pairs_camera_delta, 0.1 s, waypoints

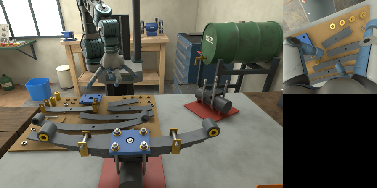R -134 -50 859, 1 88 47, 46 41 -79, 52, tips 0 -34 131, 124 0 138, 0 37 139, -124 0 138. Base. Camera 487, -2 -89 -46

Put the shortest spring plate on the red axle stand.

position x=+26 y=+28 z=+26 rotation rx=-0.2 ry=+5.2 rz=+2.2 grip=-4 thumb thumb_x=+0 thumb_y=+1 thumb_z=-3 index index_x=+0 index_y=+0 index_z=+0 middle middle_x=+0 middle_y=-4 middle_z=-11 ring ring_x=+0 ring_y=+0 ring_z=+0 | base forward=+0 left=+0 turn_left=+0.0
